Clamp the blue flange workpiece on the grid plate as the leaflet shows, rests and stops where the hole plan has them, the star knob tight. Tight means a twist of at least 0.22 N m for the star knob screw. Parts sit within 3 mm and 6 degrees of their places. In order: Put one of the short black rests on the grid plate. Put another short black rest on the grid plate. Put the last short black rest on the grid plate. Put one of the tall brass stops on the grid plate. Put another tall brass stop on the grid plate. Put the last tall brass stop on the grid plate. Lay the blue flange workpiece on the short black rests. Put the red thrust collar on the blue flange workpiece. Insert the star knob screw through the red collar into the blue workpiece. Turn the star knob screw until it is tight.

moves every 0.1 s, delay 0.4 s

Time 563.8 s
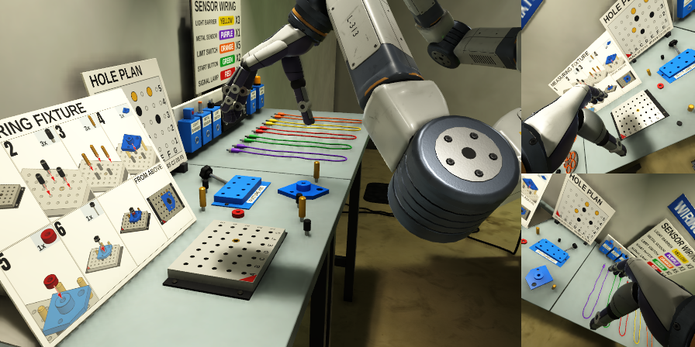C519 R551521553500600500405500531096t515488623i521606624m504606625r487607622l472604602e630526578 L505540432500600500595500469096t515512623i521394624m504394625r487393622l472396602e545541359

hold
Rm500498500
Ri498500500m500481499r500489501l500498501
Ri496500500m500456485r500458494l502476507
Ri495500500m502445462r502437467l506446496
Rm502459456r503450448l507439468
Ri498500500m502483469r502477457l505462455
Rl501489465
Rm500499494l500500486
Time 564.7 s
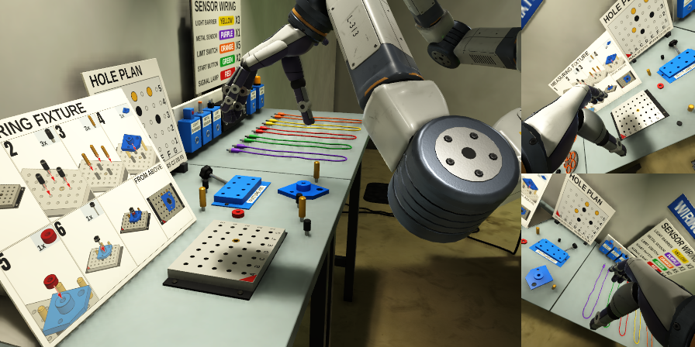C519 R551521553500600500405500531086t515488623i518605624m504572617r487577620l473589608e630526578 L505540432500600500595500469096t515512623i521394624m504394625r487393622l472396602e545541359

Rt500501500i500499500m500500496r500501495l500501494
Rt500512501i500489501 L503500496500501500500e502497494
Rt500514501i500488501 L507500491500503500500e506493483
Rt500513499i500485495 L514500480500507500500e513493470
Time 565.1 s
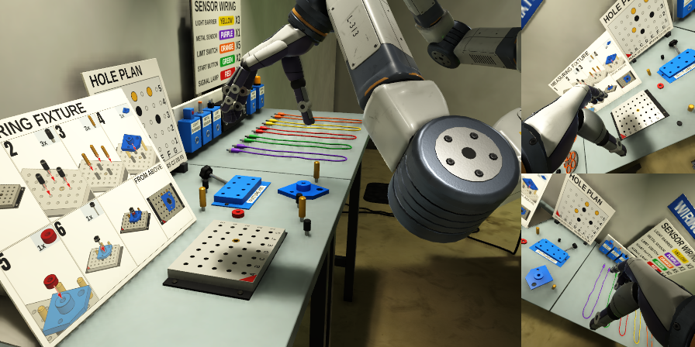C519 R551521553500600500405500531072t515488623i516605624m506544578r490539571l478538564e630526578 L505540432500600500595500469096t515512623i521394624m504394625r487393622l472396602e545541359

Rt500511493i500486488 L522501469500511500500e522497459
Rt500513485i500487483 L529501461500513500500
Rt501511485i501490488 L532501457500514500500
Rt501511489i501490494 L532501456501515499500
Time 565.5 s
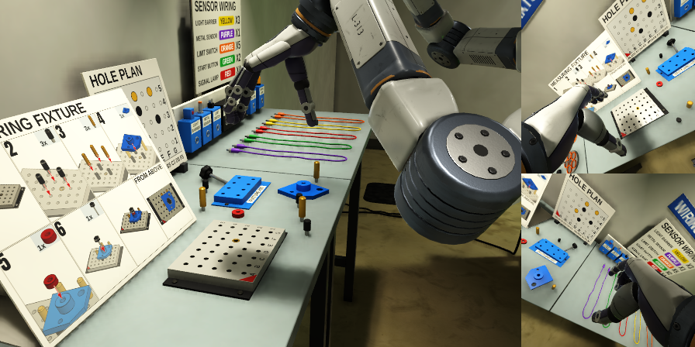C519 R551522553500600500405500531054t515500624i516594625m506544575r490540566l478539560e630526578 L507541430500600500594500466096t515512623i521394624m504394625r487393622l472396602e546540356

Rt501510495i501490499 L532501456501516499500
Ri501495500 L530501458500515499500
Rt500503499i500496500 L527501463500513500500
Ri500498500 L525501467500512500500
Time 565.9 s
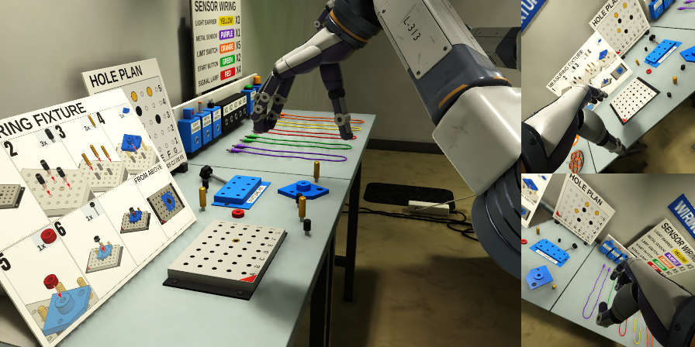C519 R551521553500600500405500531030t516515609i516576608m506544575r490540566l478539560e630526578 L518541413499600500586500449096t515512623i521394624m504394625r487393622l472396602e558539337

L521500473500510499500e563441474
Rt501503500 L517499478500507499500e553448486
Rt500501500i500498499 L509500487501504500500e532470495
Rt500504499i501494498m500500498r500500498l501500498 L502500494e512488500
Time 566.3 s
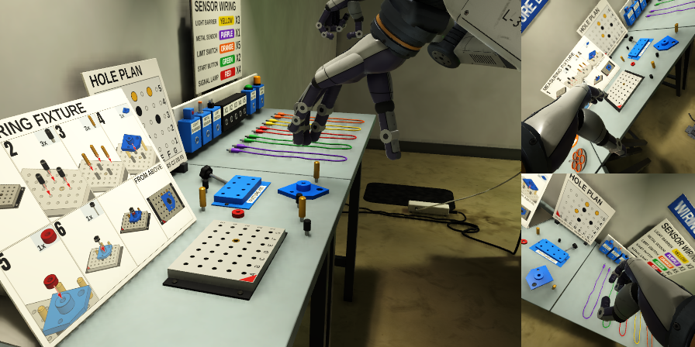C519 R551521553500600500405500531017t517524606i517568608m506544575r490540566l478539560e630526578 L530542396499600500574500432096t515512623i521394624m504394625r487393622l472396602e581530316

Rt500501500i500499500m500500499r500500499l501500499 Le502499500
Rt501504499i501497499m500500498r500500498l500500498
Rt500500501i499503501m500500501r500500501l500500501
hold
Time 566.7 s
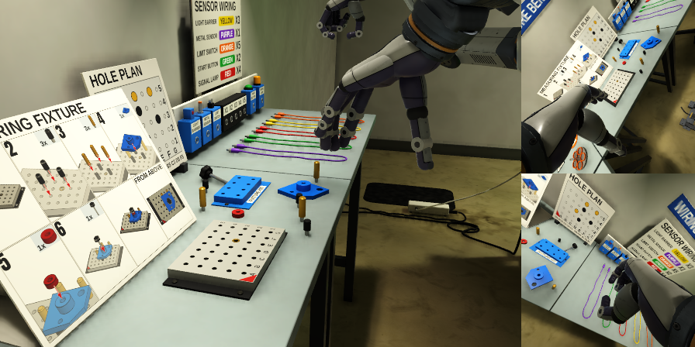C519 R551521553500600500405500531015t517525606i517567607m506544574r490540566l478539560e630526578 L536542389500600500567500426096t515512623i521394624m504394625r487393622l472396602e603510308

R500501499499500500500t500499501i499503501
R498503496496500500500
R497506492493500500500e503500501
R496508489491500500500e505502502
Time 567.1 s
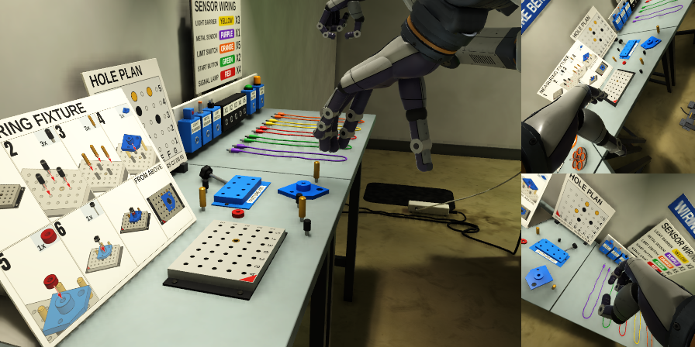C519 R551521553500600500405500531012t517528606i518565607m506544573r490540565l479539559e630526578 L536542389500600500567500426096t515512623i521394624m504394625r487393622l472396602e603509308

R496509486488500501500e506503502 Le500500500
R496510483484501500500e506504502
R496511480480502499500e508504502 Le500497501
R496511477477503499500e510505503
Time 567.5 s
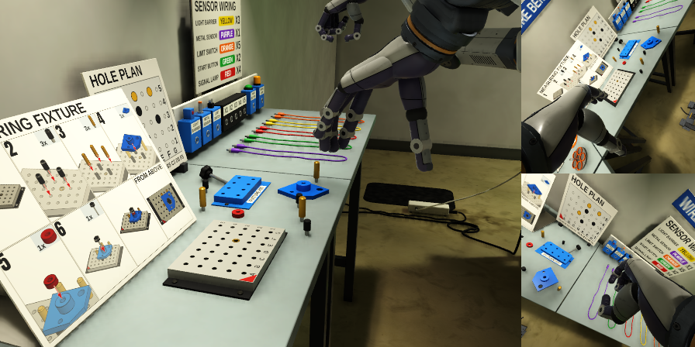C519 R550523551500600493405502531013t517527607i517567608m506544574r490540566l479539560e630526578 L536542389500600500567500426096t515512623i521394624m504394625r487393622l472396602e603509308

R496510474474504498500e511505503
R497509473470506497500e512505503
R498505473466508495500e513505503
R498502473462510493500e514506503
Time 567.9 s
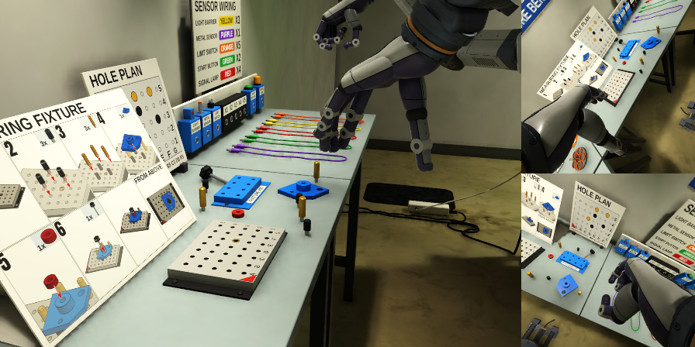C519 R548527542500595469406510531013t517527607i517567608m506544574r490540566l479539560e632528578 L536542389500600500567500426096t515512623i521394624m504394625r487393622l472396602e603509308

R496497476460512490500e514505503
R495493481456514487500e516506503
R492489488453517485500e518506503
R489487497451520482500e519504503
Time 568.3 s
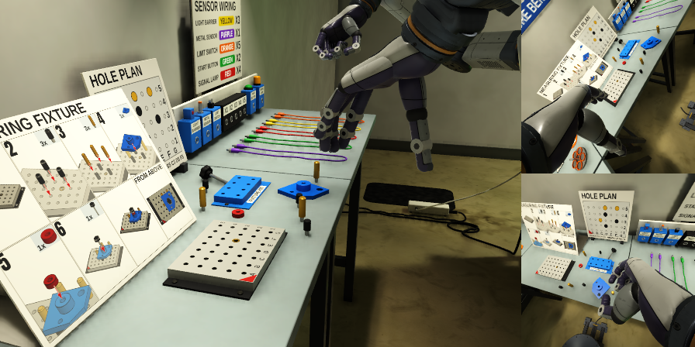C519 R547529529499572431410529531013t517527607i517567608m506544574r490540566l479539560e637530580 L536542389500600500567500426096t515512623i521394624m504394625r487393622l472396602e603509308

R485486508449522479500e517504502
R481487520446524476500e518503502
R479492532445525475500e519501502
R477495543444525475500e516503501
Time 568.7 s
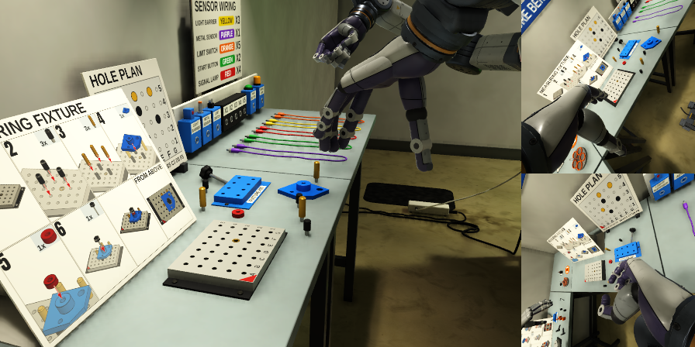C519 R544524521488518402424562521013t517527607i517567608m506544574r490540566l479539560e643532581 L536542389500600501567500426096t515512623i521394624m504394625r487393622l472396602e603509308

R477492548444524477500e513502501
R477485548444522482500e506503500
R478472543445519488500
R480461534447515493500 L500500500
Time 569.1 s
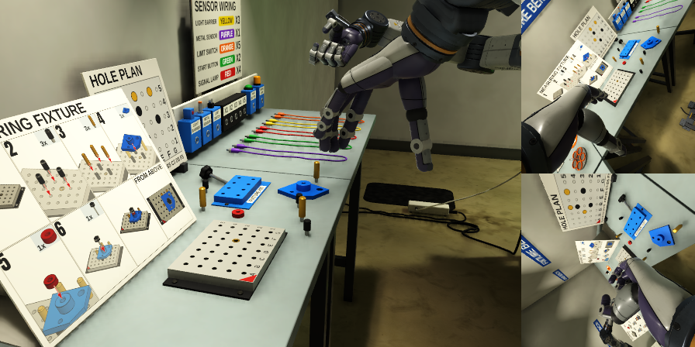C519 R534517532451456425451585482013t517527607i517567608m506544574r490540566l479539560e651533581 L536542389500600500567500426096t515512623i521394624m504394625r487393622l472396602e603509308

R483454527449511495500
R487455522450508496500
R490462518450505495500
R492474512451502493500e480511495
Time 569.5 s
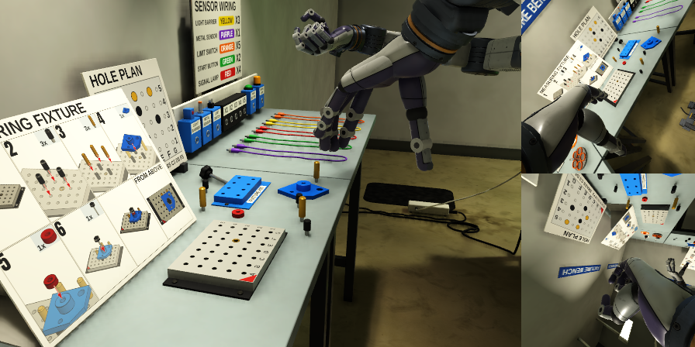C519 R524507554425435491456560433013t517527607i517567608m506544574r490540566l479539560e653534581 L536542389500600500567500426096t515512623i521394624m504394625r487393622l472396602e603509308

R494482506453498490500e479511494
R495492499456495488500e479512493
R496499494458493486500e480510493
R497510491461492483500e482509493
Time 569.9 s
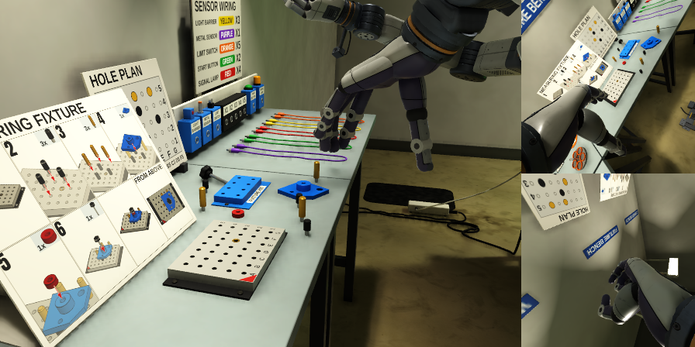C519 R518492565422454542450505413013t517527607i517567608m506544574r490540566l479539560e646537580 L536542389500600500567500426096t515512623i521394624m504394625r487393622l472396602e603509308

R496526492464493478500e486508494
R493547496468495472500e488505495
R492567500473497466500e490503496
R495580502478498463500e494500498
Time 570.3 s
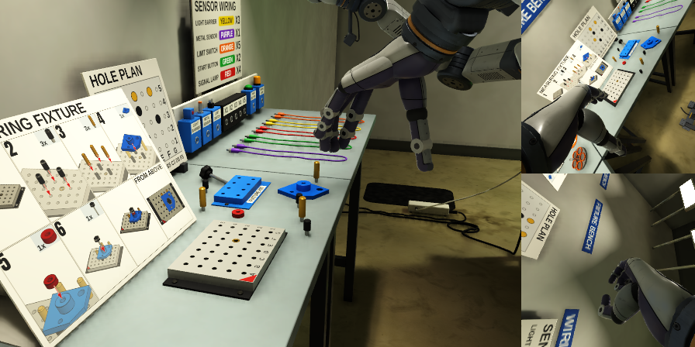C519 R516491565414501551453459422013t517527607i517567608m506544574r490540566l479539560e637541578 L536542389500600500567500426096t515512623i521394624m504394625r487393622l472396602e603509308

R501585502482499463500e496499499
R509581502485500464500e497500499
R516573501487500466500e497499499
R519563500488500469500e498497500
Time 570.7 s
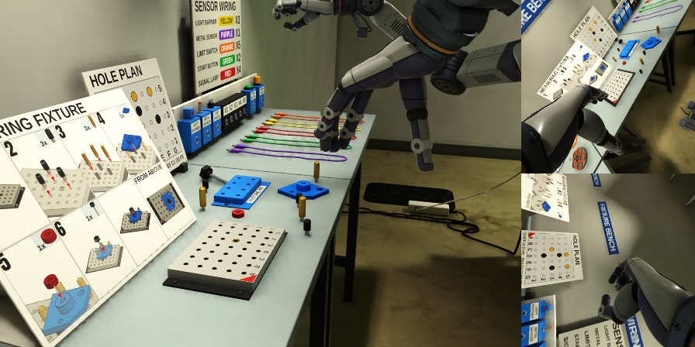C519 R514515563424556533437451440013t517527607i517567608m506544574r490540566l479539560e632544576 L536542389500600500567500426096t515512623i521394624m504394625r487393622l472396602e603509308

R521551500489500474500e498498500
R520541500491500478500e498499500
R519532499493500481500e499498500
R516524499494500485500
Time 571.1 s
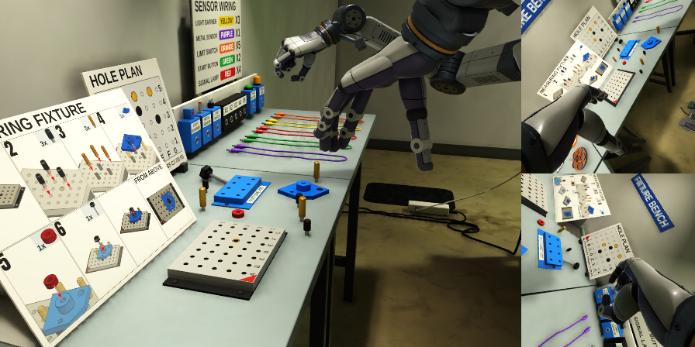C519 R520550562462591516419475448013t517527607i517567608m506544574r490540566l479539560e631544575 L536542389500600500567500426096t515512623i521394624m504394625r487393622l472396602e603509308

R512517499496500489500
R508512499497499492500
R504506500
hold
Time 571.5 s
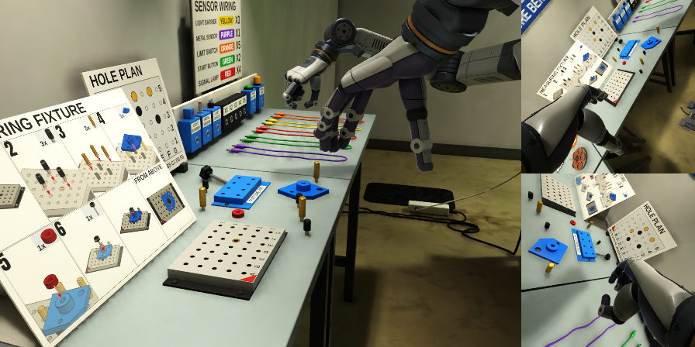C519 R529566561491600504414494450013t517527607i517567608m506544574r490540566l479539560e631543575 L536542389500600500567500426096t515512623i521394624m504394625r487393622l472396602e603509308

hold
hold
B502500503
B508500514
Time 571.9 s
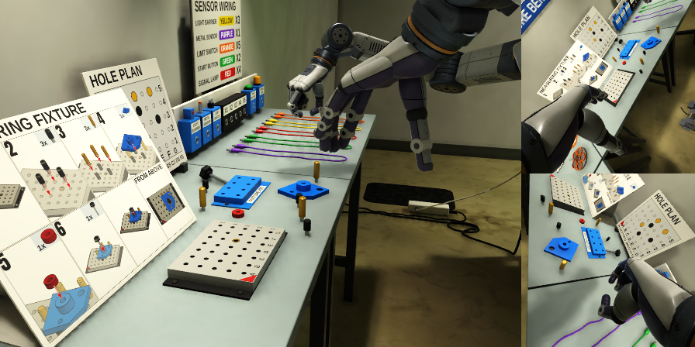C519 R532571561500600500414500449013t517527607i517567608m506544574r490540566l479539560e630544575 L536542389500600500567500426096t515512623i521394624m504394625r487393622l472396602e603509308

B516500530
B524500546
B530499558
B534497565
B535495566
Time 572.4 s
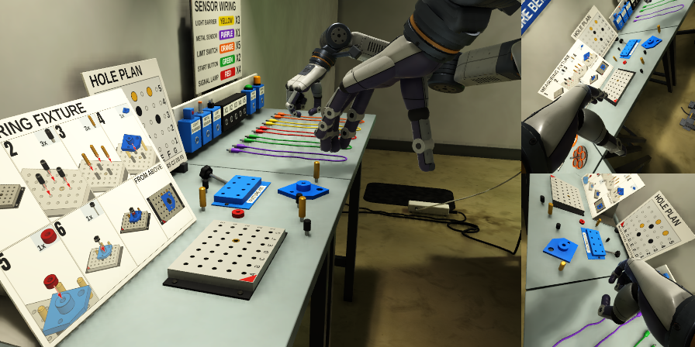C519 R530570559500600500415500448013t517527607i517567608m506544574r490540566l479539560e627544575 L536541387500600500568501427096t515512623i521394624m504394625r487393622l472396602e604509308

B532494563
B527493556
B522493546
B515496531
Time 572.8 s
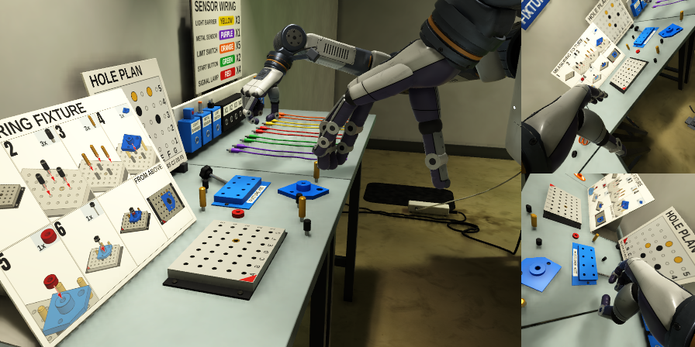C519 R499571540500600500425500434013t517527607i517567608m506544574r490540566l479539560e592544572 L533542371500600501580501439096t515512623i521394624m504394625r487393622l472396602e615509305

B506498514
hold
hold
hold
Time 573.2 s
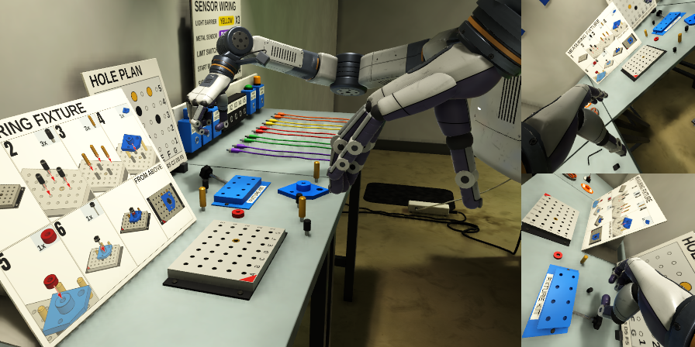C519 R471571518500600500437500422013t517527607i517567608m506544574r490540566l479539560e558544566 L535542358500600501589501454096t515512623i521394624m504394625r487393622l472396602e627509306

hold
hold
hold
hold
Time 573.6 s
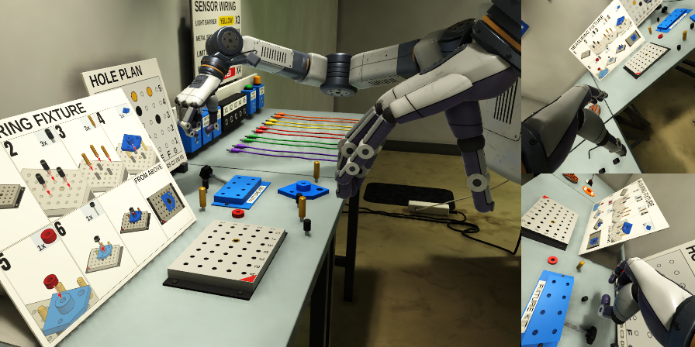C519 R469570515500600500439500421013t517527607i517567608m506544574r490540566l479539560e554544564 L536542356500600500590500456096t515512623i521394624m504394625r487393622l472396602e629509307

hold
hold
hold
R500506500
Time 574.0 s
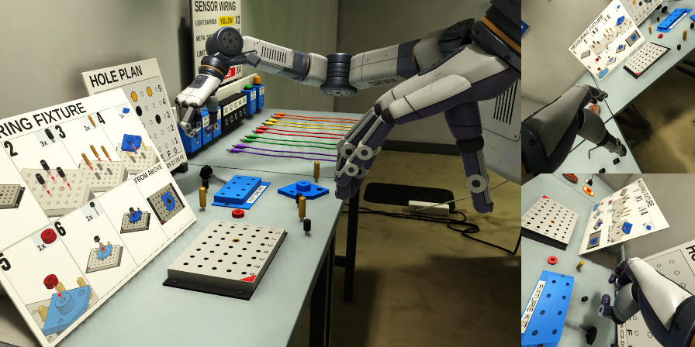C519 R468571515500600500439500421013t517527607i517567608m506544574r490540566l479539560e554544564 L536542356500600500590500456096t515512623i521394624m504394625r487393622l472396602e629509307

R500512501
R500524501
R500534501
R500542500
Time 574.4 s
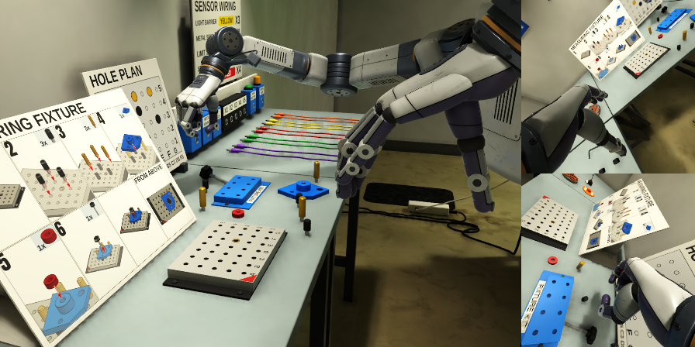C519 R468571515500600500439500421013t517527607i517567608m506544574r490540566l479539560e554544564 L536542356500600500590500456096t515512623i521394624m504394625r487393622l472396602e629509307

R500542501500501500500
R500533501
R500521501
R500509500
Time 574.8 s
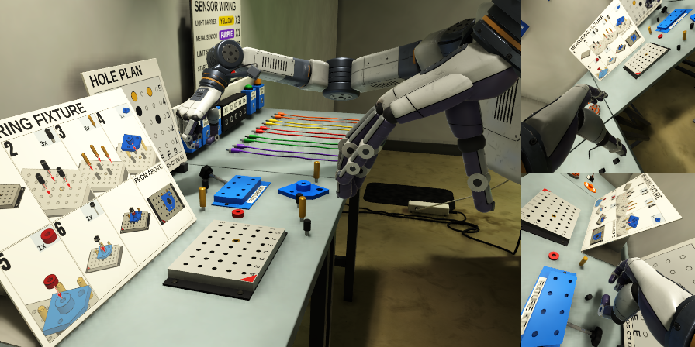C519 R469580515500600500439500421013t517527607i517567608m506544574r490540566l479539560e556547564 L536542356500600500590500456096t515512623i521394624m504394625r487393622l472396602e629509307

hold
hold
R500500500
hold
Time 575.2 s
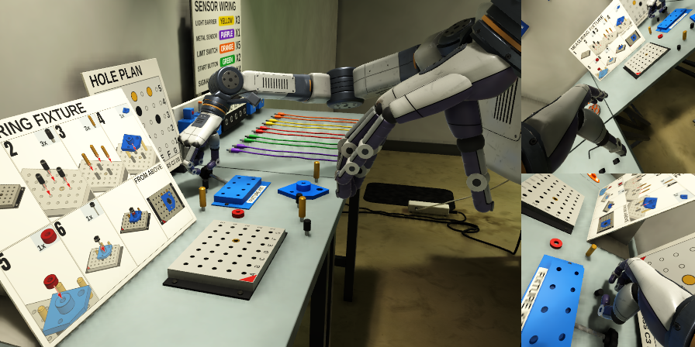C519 R468593515500600500438500421013t517527607i517567608m506544574r490540566l479539560e557552563 L536542356500600500590500456096t515512623i521394624m504394625r487393622l472396602e629509307

hold
R500505499
R500510499
R500515499
R500516500
R500514500
R500507500
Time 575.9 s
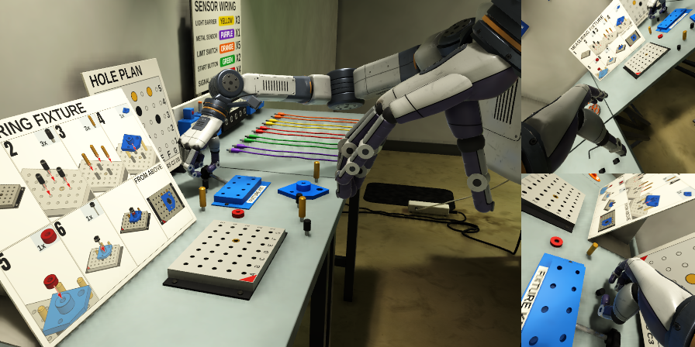C519 R468595515500600500438500421013t517527607i517567608m506544574r490540566l479539560e558553563 L536542356500600500590500456096t515512623i521394624m504394625r487393622l472396602e629509307

R500503500
hold
hold
hold
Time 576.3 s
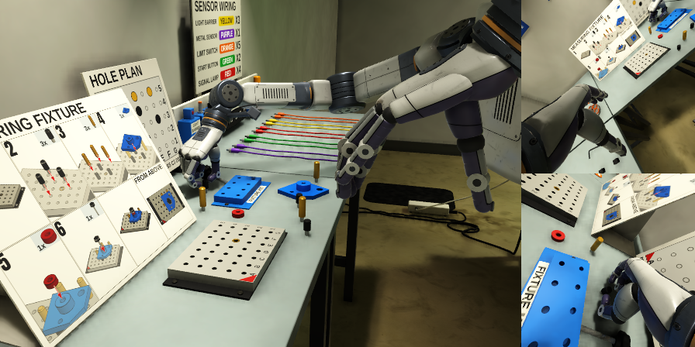C519 R468601515500600500438500421013t517527607i517567608m506544574r490540566l479539560e558555562 L536542356500600500590500456096t515512623i521394624m504394625r487393622l472396602e629509307

Rt500505500i500495500
hold
Ri501495500
Ri501495500
Rt500501500i501495500
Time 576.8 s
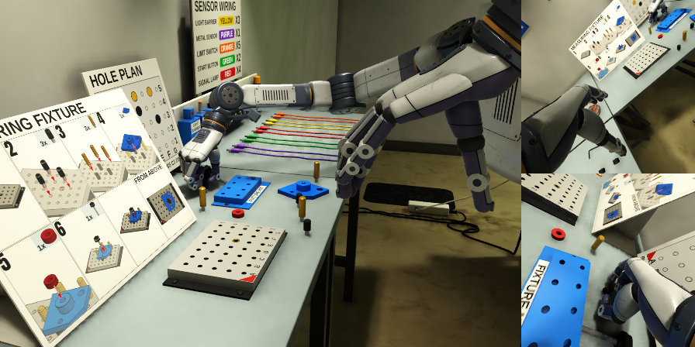C519 R468602515500600500438500421013t517527607i517567608m506544574r490540566l479539560e558556562 L536542356500600500590500456096t515512623i521394624m504394625r487393622l472396602e629509307

Rt500501500i500495500
Rt500503500i500495500
Rt500500499i500498499
Rt501503497i501497497m500500498r500500497l500500498
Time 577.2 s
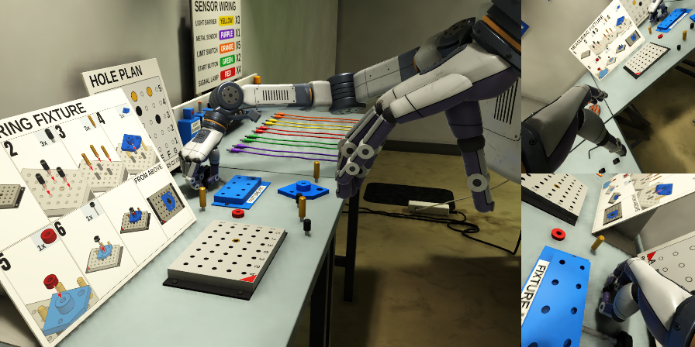C519 R468602515500600500438500421005t517532607i518561608m506543574r490540566l479539560e558556562 L536542356500600500590500456096t515512623i521394624m504394625r487393622l472396602e629509307

Ri501497497m500500497l501500497
R500499500t501505498i501495498m500500497r500500497
R500496500m500500497r500500497l501501497
R500491500m500500497r500500497
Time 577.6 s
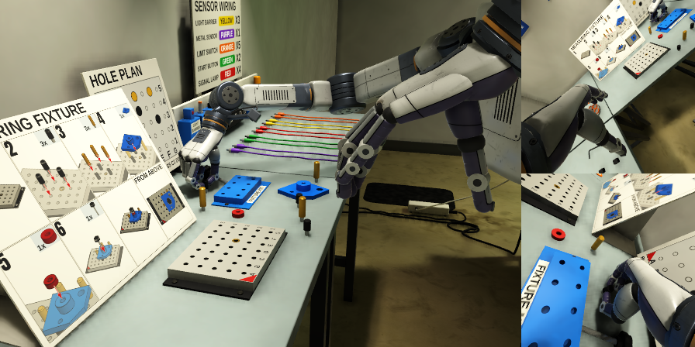C519 R468602515500600500438500421004t517532607i518558608m506543574r490540566l479539560e558555562 L536542356500600500590500456096t515512623i521394624m504394625r487393622l472396602e629509307

R500485500m500500497r500500497l500500498
R500483500t500504498m500500497r500500497l500500498
R500485500
R500491500m500500497r500501497l500501498
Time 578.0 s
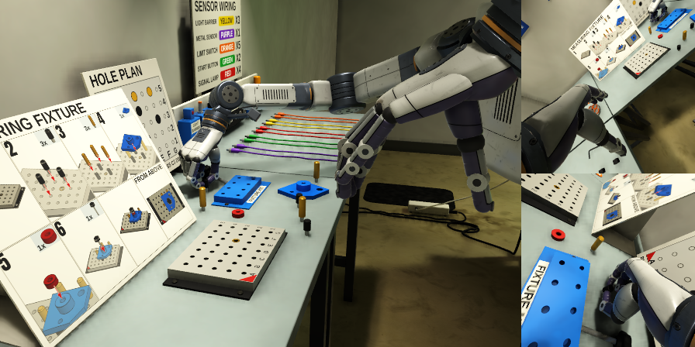C519 R468601515500600500438500421002t518533606i519558608m506544570r490540562l479540556e558555562 L536542356500600500590500456096t515512623i521394624m504394625r487393622l472396602e629509307

hold
R500499500
Rm500501498r500501499l500501499
hold
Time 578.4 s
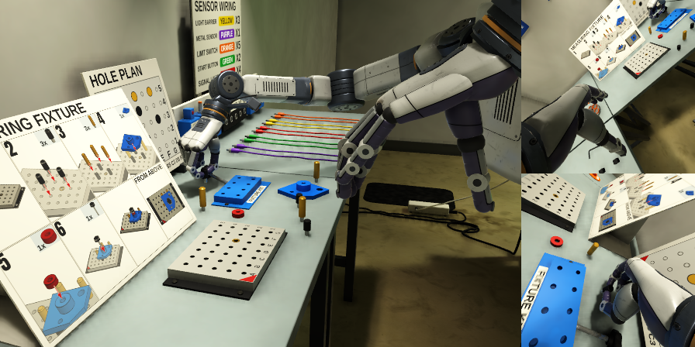C519 R469595515500600500438500421002t518534606i519558608m506544567r490540559l479540553e558553563 L536542356500600500590500456096t515512623i521394624m504394625r487393622l472396602e629509307

R500499500
R501495498r499501499l500501499
R504491494e500494503
R514492480
R523497466499500501500
R529501456
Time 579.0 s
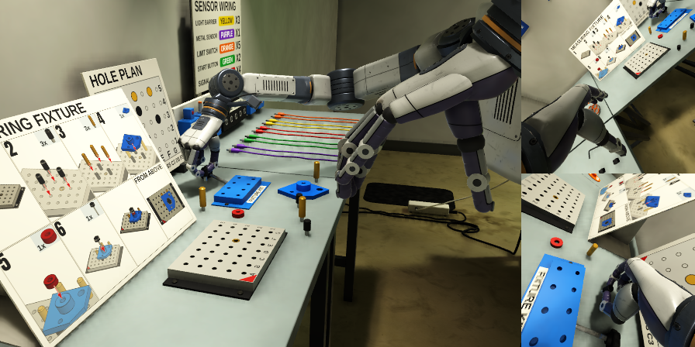C519 R469594515500600500438500421003t518534606i519558608m506545563r490541557l478541552e557553563 L536542356500600500590500456096t515512623i521394624m504394625r487393622l472396602e629509307

R529501454499500501500
R526501452499500501500
R523501451499500501500
R519501449499500501500
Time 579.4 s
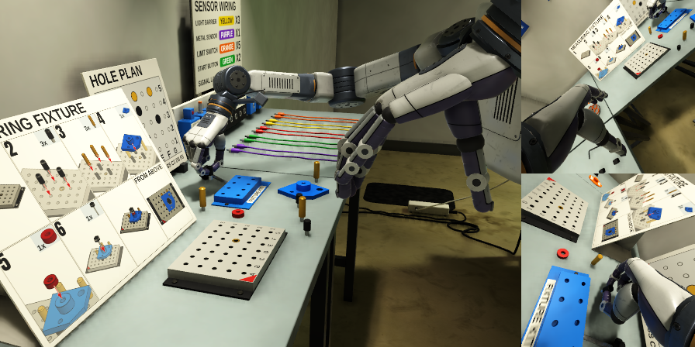C519 R474592507499600499438499421003t518534606i519558608m506545563r489542556l478542551e559552565 L536542356500600500590500456096t515512623i521394624m504394625r487393622l472396602e629509307

R516502448498500501500
R512502446e482511475
R510501446499499501500
R507501447
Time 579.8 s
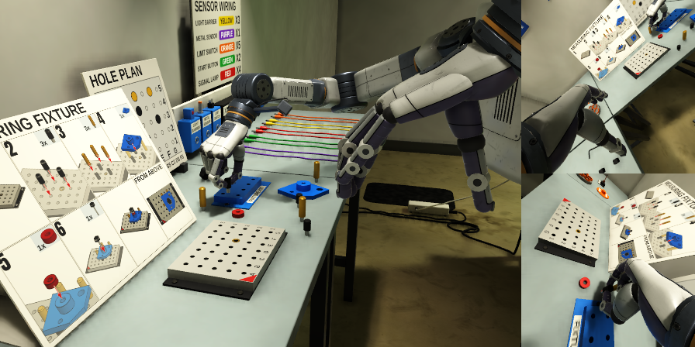C519 R484592487498600499438497421003t518534606i519558608m506545563r489542556l478542551e558555563 L536542356500600500590500456096t515512623i521394624m504394625r487393622l472396602e629509307

R505503451499500501500
R503507467
R502510485
hold
